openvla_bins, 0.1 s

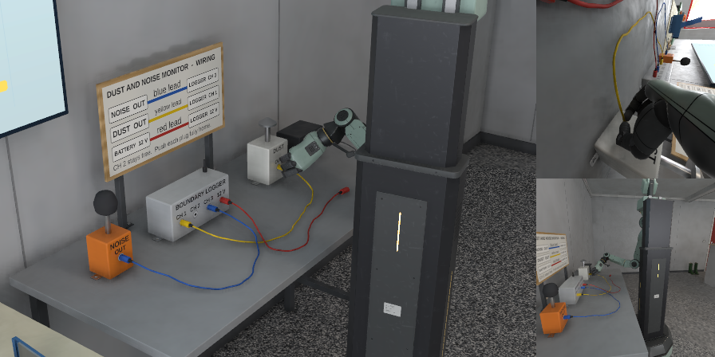R 57 -30 2595, -60 32 73, -55 50 -67, 0, tips 23 42 129, 25 65 131, 8 54 76, -14 51 68. Base. Camera 1120, 0 -91 -42

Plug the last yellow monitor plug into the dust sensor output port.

129 128 127 128 128 128 1 128 128 128 128 128 128 128 128 128 128 128 128 128 128 128
